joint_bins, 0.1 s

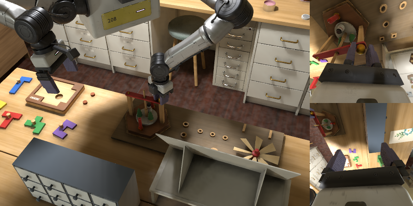R joints -7 122 15 127 -62 64 -1, 389 -343 525, 18 12 -98, 66 -75 3, 94. L joints 95 6 -132 121 -110 52 -138, 313 13 190, 0 -1 -100, 98 20 0, 29. Torso joints 741. Base. Camera 1169 -419 1149, -63 30 -72, 47 88 -5

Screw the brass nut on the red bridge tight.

128 128 128 128 128 128 128 255 122 133 134 127 128 135 165 79 128 128 128 128
